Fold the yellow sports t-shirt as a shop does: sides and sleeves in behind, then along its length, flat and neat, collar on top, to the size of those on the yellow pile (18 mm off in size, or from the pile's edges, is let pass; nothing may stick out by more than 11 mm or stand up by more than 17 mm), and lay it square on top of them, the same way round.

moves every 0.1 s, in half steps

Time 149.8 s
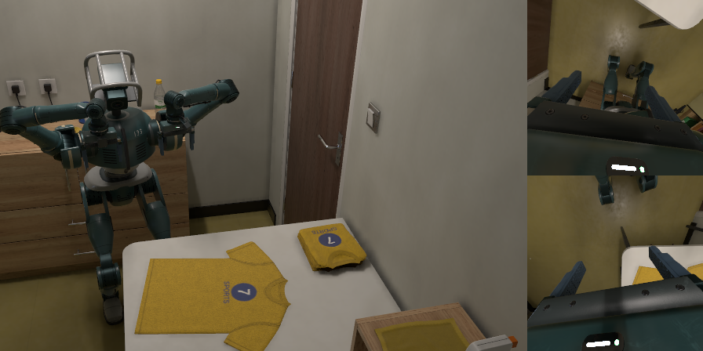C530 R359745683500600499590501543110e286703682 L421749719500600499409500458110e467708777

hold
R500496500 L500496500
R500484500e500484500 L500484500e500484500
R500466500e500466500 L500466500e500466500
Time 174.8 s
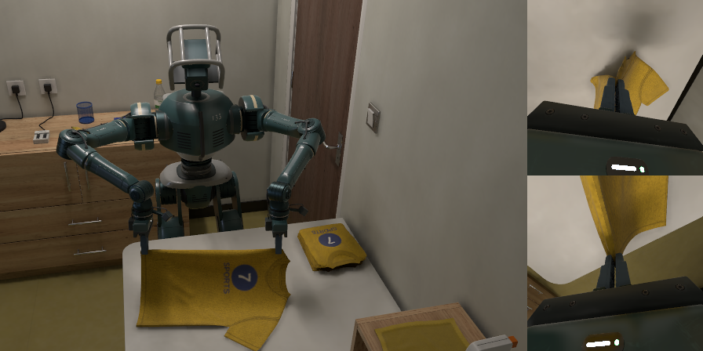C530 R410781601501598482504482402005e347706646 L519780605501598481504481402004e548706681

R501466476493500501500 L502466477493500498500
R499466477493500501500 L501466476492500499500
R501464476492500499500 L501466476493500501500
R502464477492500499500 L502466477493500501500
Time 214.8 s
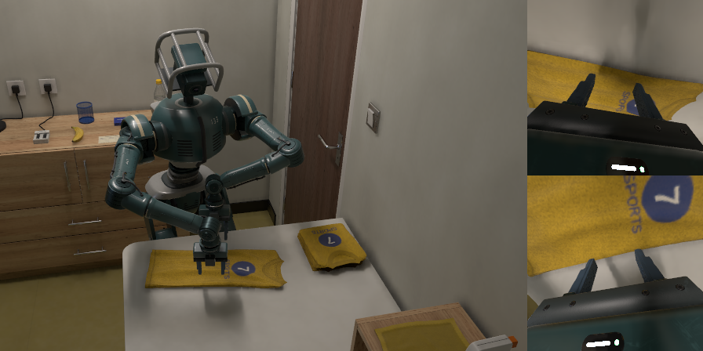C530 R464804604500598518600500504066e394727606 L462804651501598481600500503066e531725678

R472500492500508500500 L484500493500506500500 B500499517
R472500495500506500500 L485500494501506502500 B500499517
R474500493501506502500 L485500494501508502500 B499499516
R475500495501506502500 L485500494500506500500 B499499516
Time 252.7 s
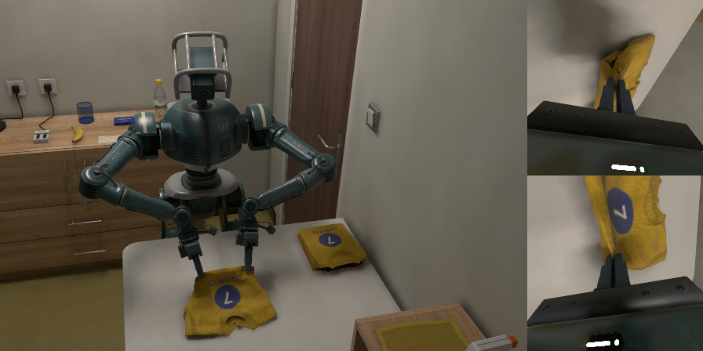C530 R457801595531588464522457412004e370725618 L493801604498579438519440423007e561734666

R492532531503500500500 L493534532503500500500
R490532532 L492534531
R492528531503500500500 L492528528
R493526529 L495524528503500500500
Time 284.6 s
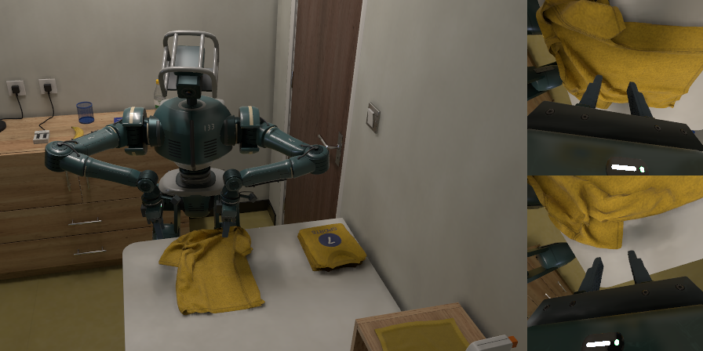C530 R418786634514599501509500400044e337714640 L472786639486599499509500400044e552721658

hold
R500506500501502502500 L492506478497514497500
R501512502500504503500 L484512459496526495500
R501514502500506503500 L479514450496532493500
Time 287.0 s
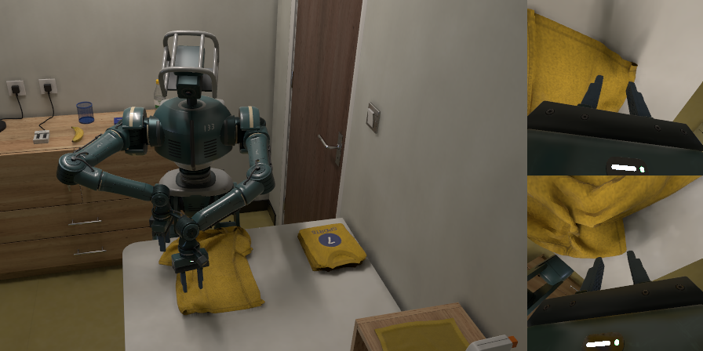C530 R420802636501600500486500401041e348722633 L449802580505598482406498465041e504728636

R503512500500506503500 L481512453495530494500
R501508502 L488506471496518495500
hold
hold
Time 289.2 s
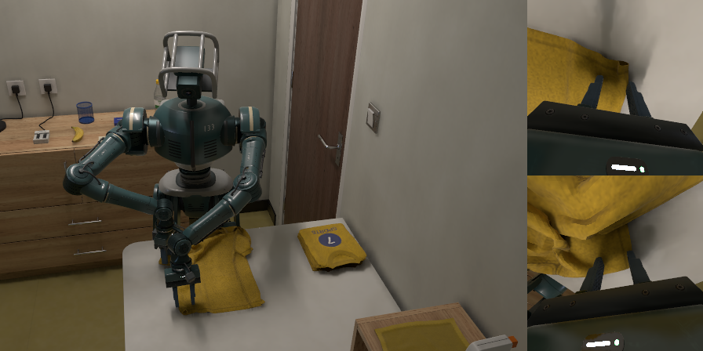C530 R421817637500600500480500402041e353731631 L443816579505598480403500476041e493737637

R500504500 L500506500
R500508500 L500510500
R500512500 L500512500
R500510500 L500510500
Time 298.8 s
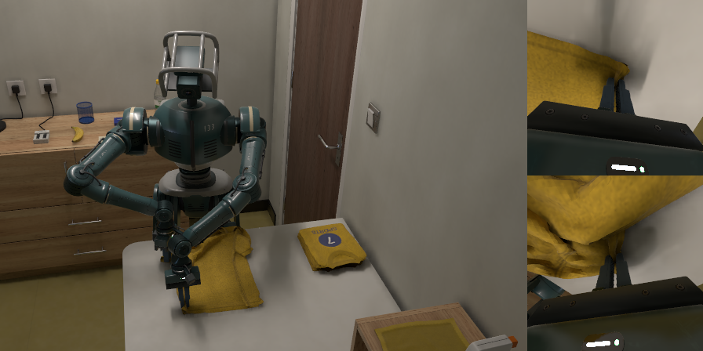C530 R421818637500600500481500402006e353731631 L442818579505598479403499476005e492739637

R500488503e503484500 L500488500502500499495e493480501
R501490502e503490500 L501488502
Re500496500 L501496502500500500500
R500498500 L500498500
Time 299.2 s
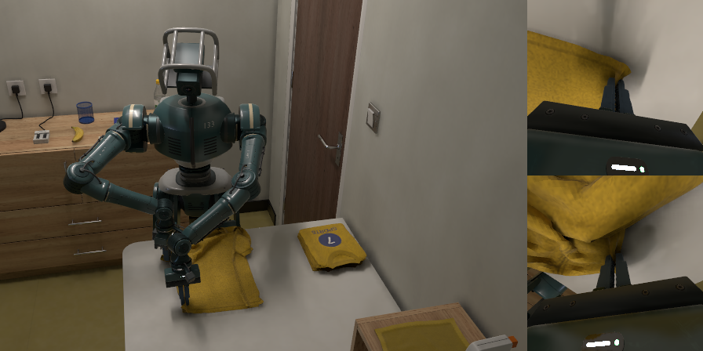C530 R421817637500600501481500402005e354729631 L443816579505598480403500476004e492736637

R500496500
R500494500 L500494500
R500494500e500492500 L500492500e500492500
R500492500e500490500 L500492500e498490501
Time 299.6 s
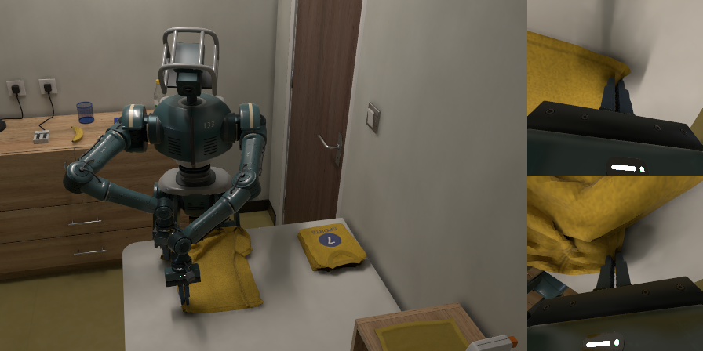C530 R421816637500600501480500402005e354728631 L443815579505598480403500476004e492735637

R500492500e500490500 L500492500
R500492500e500492500 L500492500
R500492500e500492500 L500492500
R500490500e500490500 L500490500
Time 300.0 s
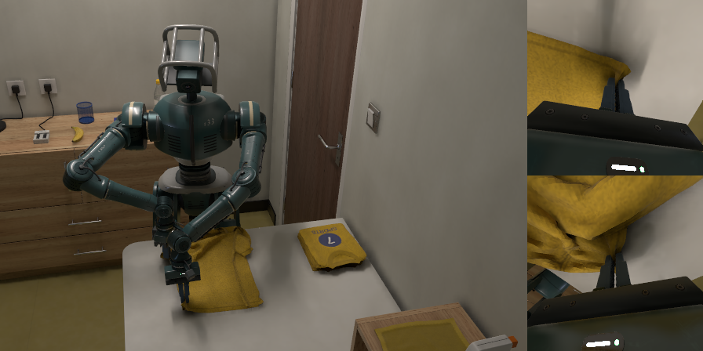C530 R421814637500600500481500402005e354726631 L443813579505598480403500476004e492733637

R500490500e500490500 L500492500
R500492500e500492500 L500492500
R500494500e502490499 L500494500
R500494500e500494500 L500494500
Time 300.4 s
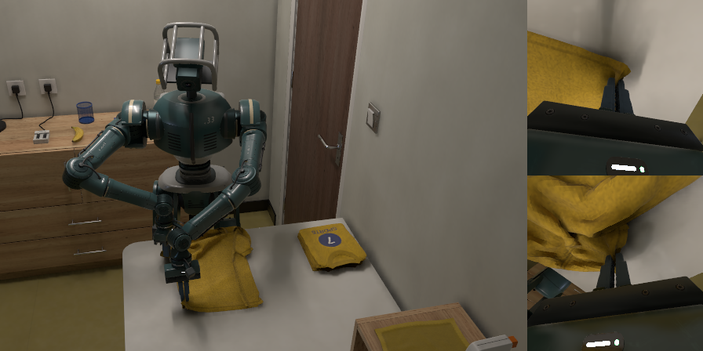C530 R421812637500600501481500402005e354724631 L443812579505598480403500476004e492731637

Re500496500 L500494500
R500498500
hold
hold
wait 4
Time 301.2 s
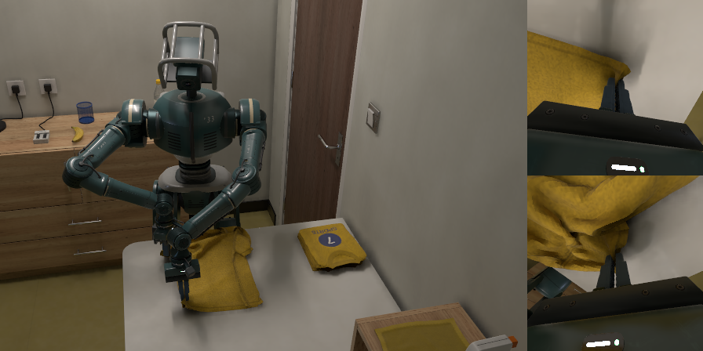C530 R421811637500600500481500402005e354724631 L443811579505598480403500476004e492730637

R498468504497500500500 L502476499
R495436507494498500500 L504452499497498500500
R495420507493498501500 L506438500496498501500
R496422508494498502500 L505442503496498501500
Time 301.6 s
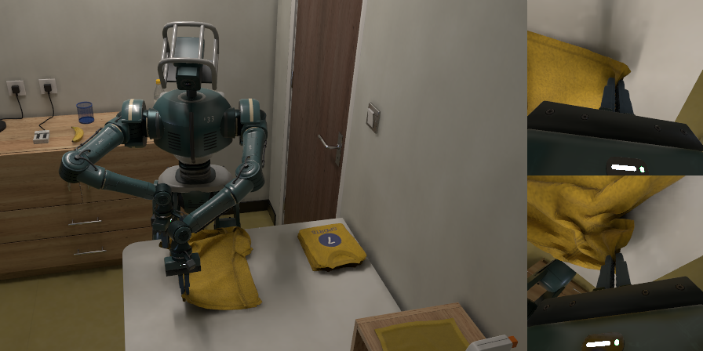C530 R420801638500600497481497402005e351718632 L443803579505597478403499475004e496725636

R498424507496498501500 L508442501497498500500
R498426507494498500500e494452505 L507442502496498498500
R497428505494498500500 L507442502496496498500
R498426504496498501500 L508442501
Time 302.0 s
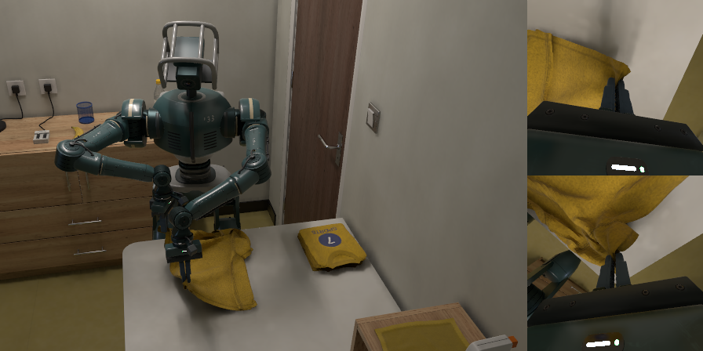C530 R420786640500600493483493402005e349708633 L445792579506597475403499474004e500717635

R498428504496498501500 L510446499497498500500
R498428504496496501500 L508446501496498501500
R498428504494498500500 L510444502
R500430506494498500500 L510444502497498500500
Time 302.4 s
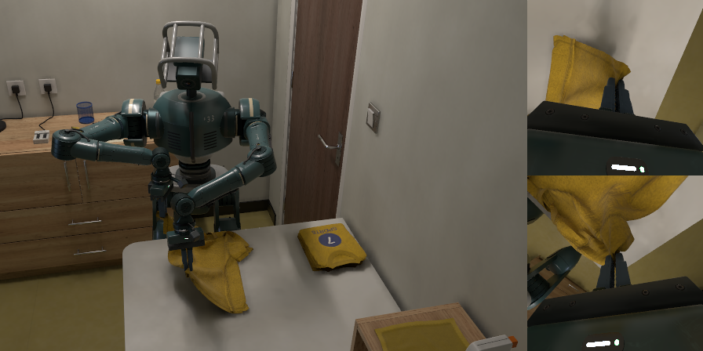C530 R419769640500599489485489402005e347699635 L447778579506596473404498472004e505710635

R498432504496498501500e496454514 L511444501496496498500
R498432501494498502500 L511444501
R500432503493498501500 L510444502497498500500
R500432503494496500500 L511446501496498501500
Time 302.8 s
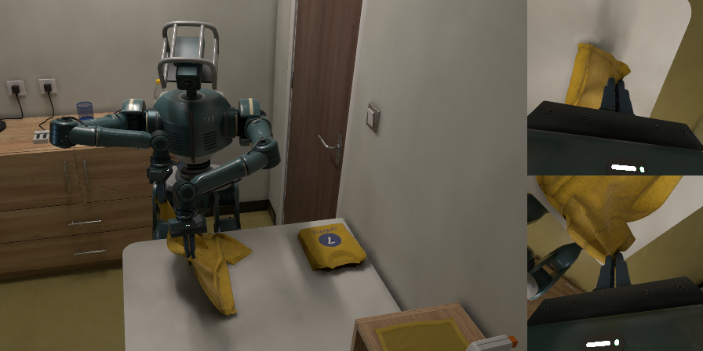C530 R419755641499599484486484402005e346690638 L449766580507595470404498471004e508703636

R498434501494496500500 L513448502497496500500
R500436500496498501500 L513448502497496500500
R500436500496498501500 L513448502496498498500
R501436502494498500500e498464520 L514446501496498498500
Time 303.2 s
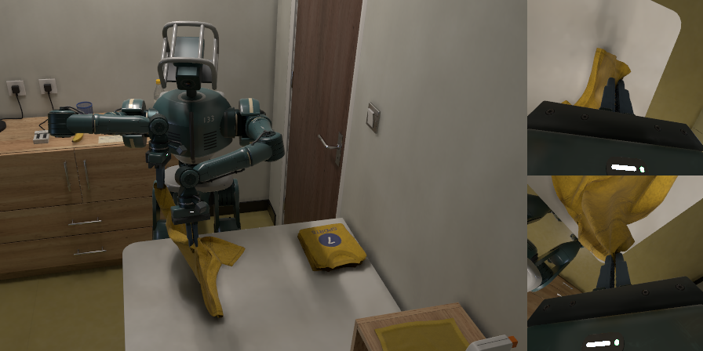C530 R419741641500598480489480403005e345683641 L452755580508594468405497469004e511697638

R500436500493498501500 L513446502496494501500
R499434498493496501500 L513444502494492502500
R499432498493496501495 L514442501494492502500
R500430497492496499500 L516438500494492502500
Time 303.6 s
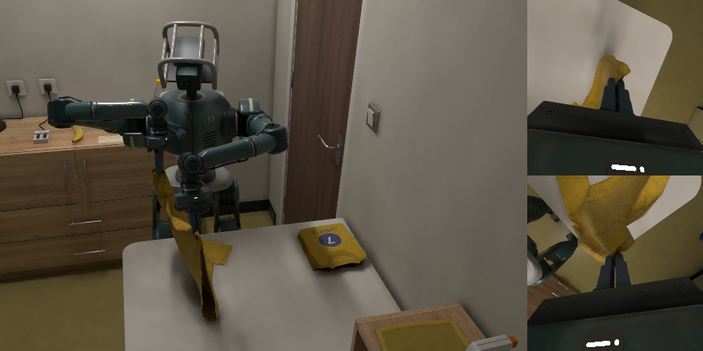C530 R418726641500597475491475404004e344677645 L455743581509593465407495465004e514692640

R500428497492496499500 L517436501494492502500
R500428497492496499500 L520436502494492502500
R499428496491496502500e502468521 L518438500494492502500
R498430494491496502500 L518436500494492502500
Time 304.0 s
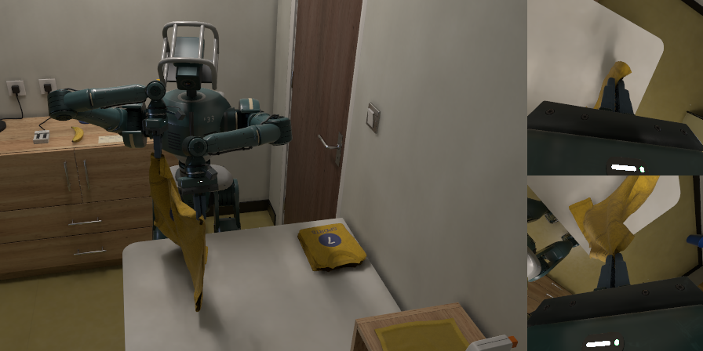C530 R418711640501595469494469405003e344671649 L459729581509592461409492460004e517685643

R499430496492498499500 L520438502494492502500
R500432494492498499500 L520440502494492502500
R499436493490496501500e503470526 L520442502494490502500
R498442491490496501500e500466534 L521446503494490502500
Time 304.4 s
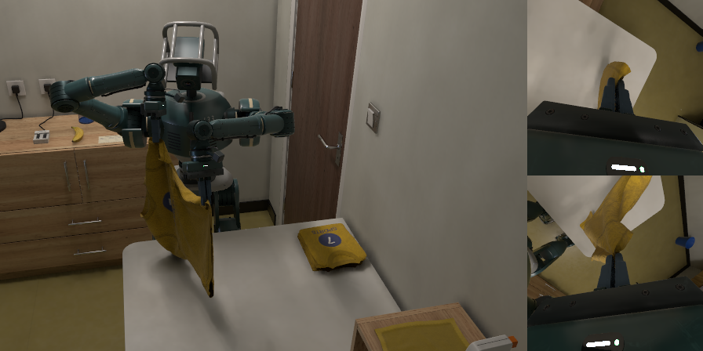C530 R418697639501593463496463407003e345665653 L463717581510590458412488455004e519680646

R498446491492496499500e499472530 L522452505494492502500
R499450493492496499500e502476527 L522454505494492502500
R499460493490496501500e500476528 L522464505494492502500
R498466491490496501500e498482523 L521468506494492502500
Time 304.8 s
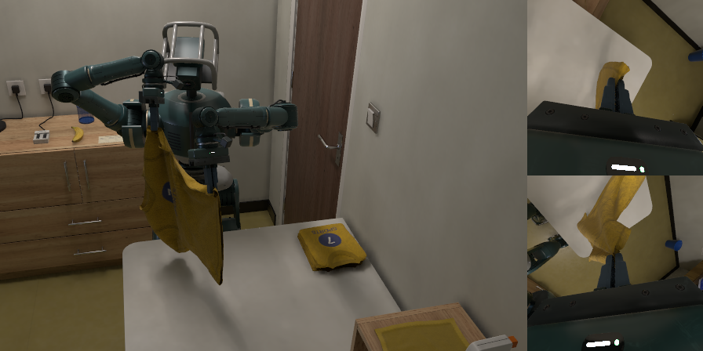C530 R418686638503590457499457410003e345660660 L468707582511588454415485450004e522676649

R498474491492498499500 L519478507494492502500
R495482491492498499500 L521486509494490502500
R494490490494496500500 L522492510495486507500
R493494488497494500500 L523494515495482510500
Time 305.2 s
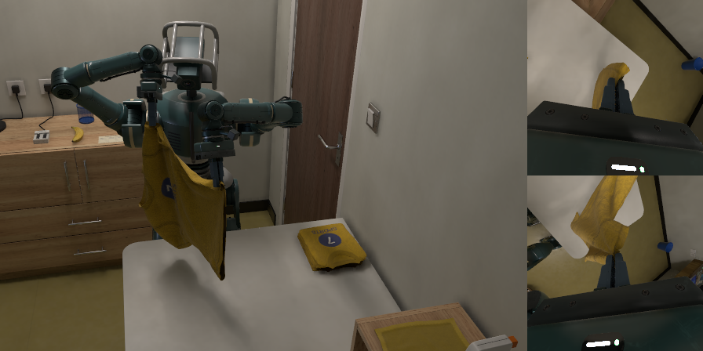C530 R417682636504588453501453412003e344659661 L472703584512587452419480444004e526675651

R490496485499494498500 L524498519496480511500
R487498482499494498500 L525498523498478513500
R485498479497494500500 L525498526499478511500
R482496479497494500500 L525498529499480511500
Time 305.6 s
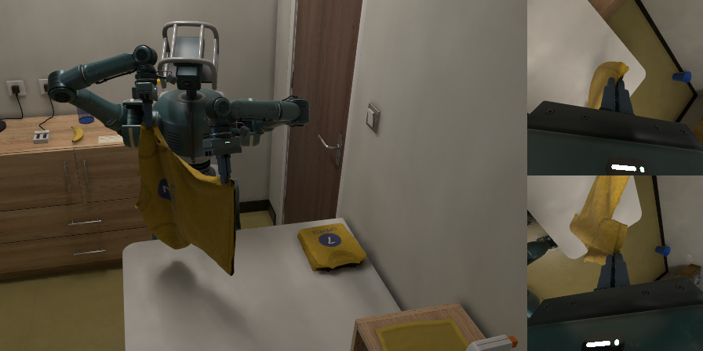C530 R415682633506588452504452412003e341661661 L477703588512587451429473435004e532675654

R479496478 L524498532498480513500
R478498477500496500500 L524498535498478513500
R477498475500494500500 L521498534496478511500
R477498475499494498500 L518498534496478511500
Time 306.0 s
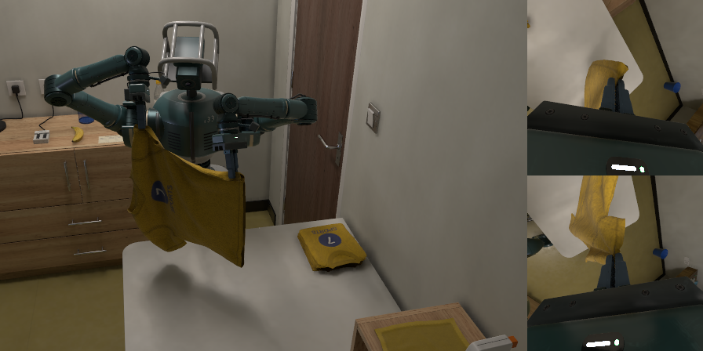C530 R410681627509587452507451413003e338665660 L482702596512587451445465424004e538675659

R478498477497494500500 L516500534498480513500
R479498478497494500500 L513500534498480513500e521496522
R482498481497494500500 L509500532499478511500
R480500483 L505498530498478510500
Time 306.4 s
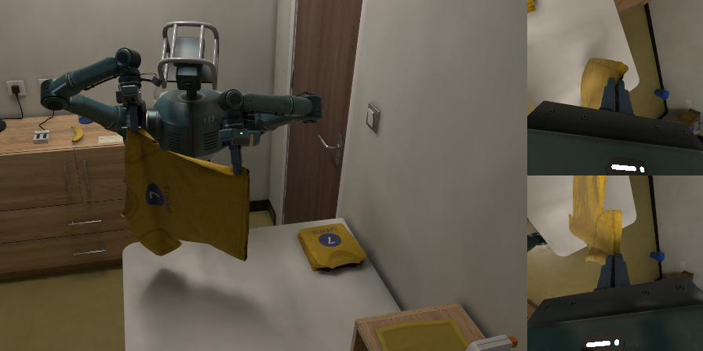C530 R406680622511586451511450414003e334669660 L485702603512587451460459418004e543675663

R481500484498496507500 L502500527498480510500
R486500486496496514500 L501500526498484510500
R487498488494496518500 L499500527498484510500
R487498488494496518500e504490505 L498500528498484510500
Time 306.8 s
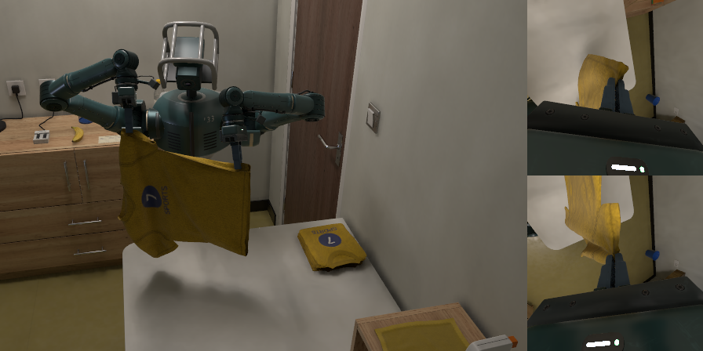C530 R402680619506586449517449416003e334669660 L485702609512587451475455414004e545675665

R485498489494496515500e504488507 L493500529498484510500
R485500489494496515500e503488510 L493500529498484510500
R485500489494496518500e505488509 L493498532498482510500
R487498488494496518500e505486509 L493498532499484508500
